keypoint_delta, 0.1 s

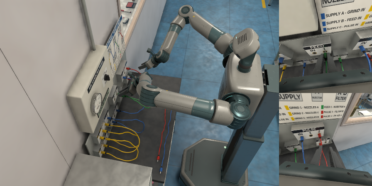R -41 1284 1383, -57 71 42, 59 0 81, 30. L -190 1315 1147, -69 71 16, 23 0 97, 16. Base. Camera 1515, -3 75 66, 100 4 0

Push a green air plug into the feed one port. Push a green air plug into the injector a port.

R500500500 L485500503495499486502500516 B500500500
